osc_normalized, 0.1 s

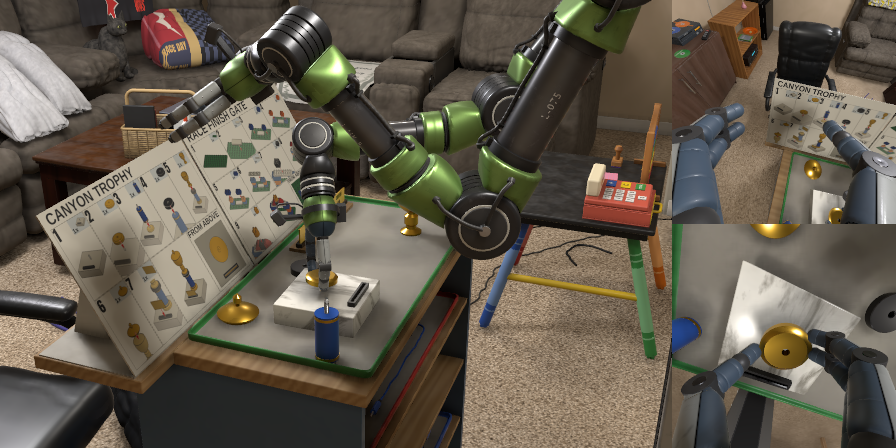R 540 91 880, -1 1 -100, 51 -86 -1, 50, tips 0 -33 145, 12 33 146, -12 34 146. L 648 320 1229, 81 14 -57, 17 -98 0, 87, tips 0 53 146, 12 -51 147, -12 -52 147. Base. Camera -16 1388 1614, 34 -84 -41, -93 -37 -1

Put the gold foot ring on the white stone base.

[-0.001, 0.000, -0.019, 0.000, 0.000, 0.000, 0.44, 0.000, 0.000, 0.000, 0.000, 0.000, 0.000, 0.000, 0.000, 0.000, 0.000, 0.000, 0.000, 0.000, 0.000, 0.000, -0.39, 0.000, 0.000, 0.000, 0.000, 0.000, 0.000, 0.000, 0.000, 0.000, 0.000, 0.000, 0.000]
